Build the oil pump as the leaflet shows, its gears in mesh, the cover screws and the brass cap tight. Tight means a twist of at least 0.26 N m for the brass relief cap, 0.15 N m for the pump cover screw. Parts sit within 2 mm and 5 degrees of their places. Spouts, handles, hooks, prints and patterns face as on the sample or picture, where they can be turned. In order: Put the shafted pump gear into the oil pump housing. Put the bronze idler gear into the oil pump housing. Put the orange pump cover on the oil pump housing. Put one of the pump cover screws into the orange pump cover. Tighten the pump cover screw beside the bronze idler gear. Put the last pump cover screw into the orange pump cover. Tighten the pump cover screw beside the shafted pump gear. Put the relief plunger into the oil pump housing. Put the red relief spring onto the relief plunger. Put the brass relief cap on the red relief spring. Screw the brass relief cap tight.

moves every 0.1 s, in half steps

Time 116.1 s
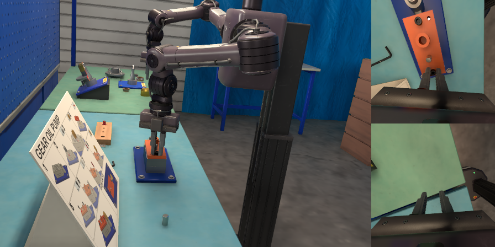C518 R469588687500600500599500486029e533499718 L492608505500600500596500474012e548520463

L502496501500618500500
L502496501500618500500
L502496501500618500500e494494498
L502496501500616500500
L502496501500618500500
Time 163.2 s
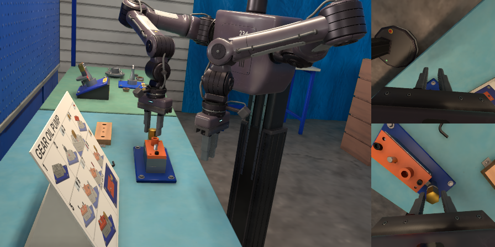C518 R485605542500600500410500543038e454510604 L528598483500600500442500418023e594498466

R501500502500386500500
R501500502500386500500
R501498502500386500500e508476491
R501498502500384500500
R503498501498384501500e510474491
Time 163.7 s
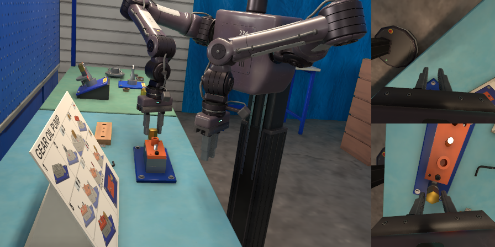C518 R485605542500600500420500440038e456503602 L528598483500600500442500418023e594498466

R503498503498384501500
R501498504500384500500
R499500503500386500500e515472487
R501500502500386500500
R501498502500384500500
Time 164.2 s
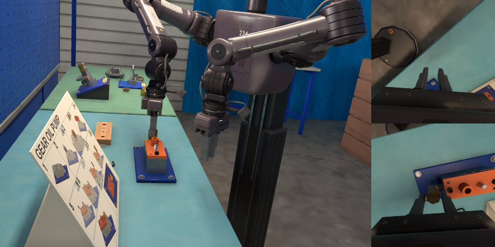C518 R485605542500600500517500401038e459496599 L528598483500600500442500418023e594498466

R501498502500384500500
R501498502498384501500e517472488
R501500504500386500500e510484492
R501498504500386500500
R501498502500384500500e499502498
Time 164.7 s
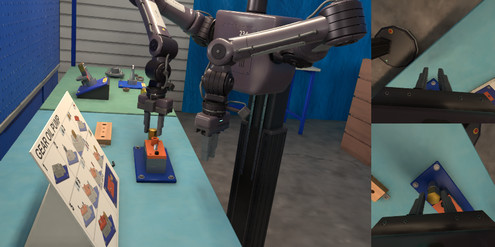C518 R485605542500600500595500469038e462490597 L528598483500600500442500418023e594498466

R501498502500384500500
R499500503500386500500e494508502
R501498502500384500500
R501500504500384500500e496506501
R501498502500384500500
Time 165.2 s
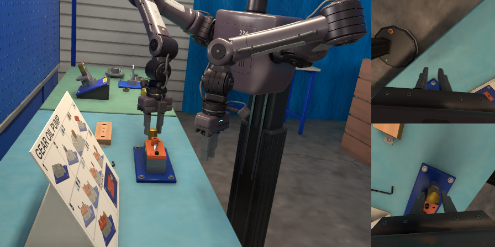C518 R485605542500600500571500570038e462490597 L528598483500600500442500418023e594498466

R501500502500386500500e498504501
R501498502500392500486
R501500504500432500500
hold
hold
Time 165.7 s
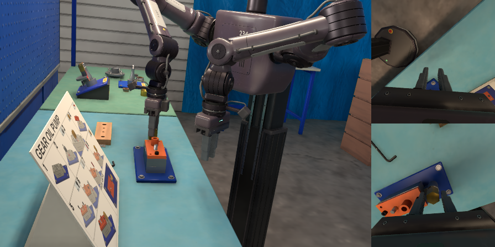C518 R485605542500600500516500599037e463489597 L528598483500600500442500418023e594498466

hold
hold
R499498504500508500493
R499498504500548500500
R499498504500592500500
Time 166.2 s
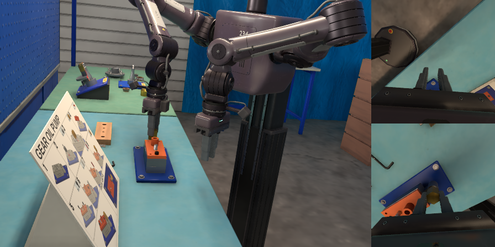C518 R485605542500600500540500592028e462491597 L528598483500600500442500418023e594498466

R499498504500614500504
R499498503500616500500
R499498503500616500500
R499498503498616501500e488526508
R499498503498616501500
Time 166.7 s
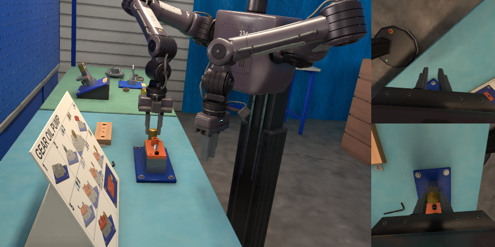C518 R485605542500600500600500507028e458499600 L528598483500600500442500418023e594498466

R499498503500616500500
R499498503498618501500
R499498504498618501500e492524507
R499498504500616500500
R499498504500616500500
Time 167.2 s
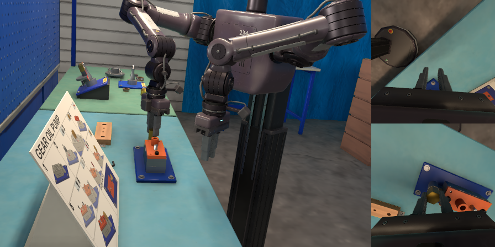C518 R485605542500600500551500414028e455506602 L528598483500600500442500418023e594498466

R499498504498616501500e497518503
R499498503500616500500e501498497
R499498503500616500500
R499498504500616500500e501500497
R499498504500618500500e504490494
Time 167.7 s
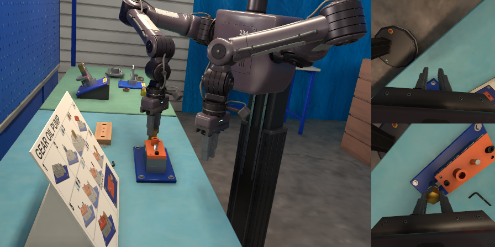C518 R485606542500600500447500415028e454508603 L528598483500600500442500418023e594498466

R499498504500616500500
R499498504500616500500e501500497
R499498504500616500500
R499498504500616500500e501500497
R499498504500616500500e504490494
